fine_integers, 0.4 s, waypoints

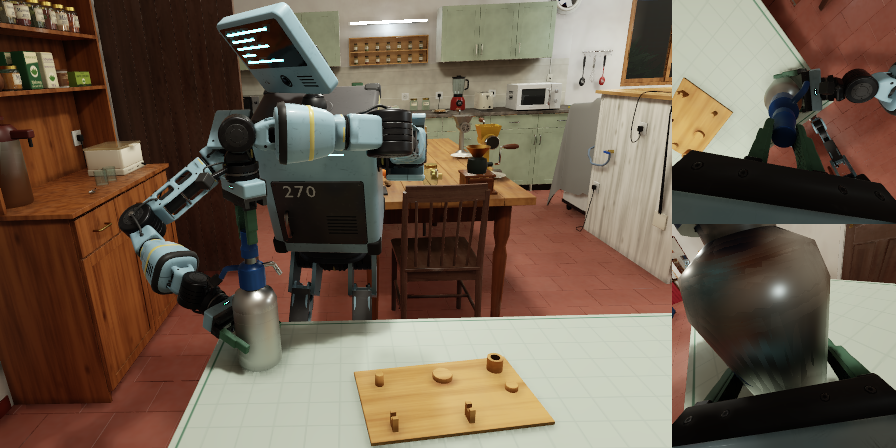R 502 -61 64, 37 88 -30, 92 -39 0, 96. L 499 -67 295, -1 0 -100, -72 -69 1, 29. Base. Camera 1352 265 610, -94 -16 -31, -16 99 -4
50235,-6075,6390,-17631,-11705,-12907,9561,49896,-6691,29506,28870,-12248,-81,2853,0,0,0

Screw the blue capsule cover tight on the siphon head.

50232,-6059,6391,-17631,-11702,-12880,8000,49962,-6700,29388,20169,-23974,138,1564,-1,-7,0
